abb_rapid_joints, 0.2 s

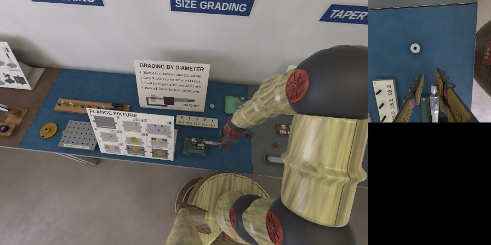R joints -13 2 44 122 1 12 -88, 351 74 76, 1 1 -100, -99 -16 -1, 27. Torso joints 269. Camera 33 209 937, 40 11 -91, 27 -96 0
MoveAbsJ [-12.6,1.6,44.1,122.1,1.4,11.6,-87.8], vmax, fine, tool0;
g_MoveTo 26.8;
Set_torso [268.5];

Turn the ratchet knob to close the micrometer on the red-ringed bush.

MoveAbsJ [-12.5,0.9,43.5,122.4,1.5,12.5,-87.9], vmax, fine, tool0;
g_MoveTo 26.3;
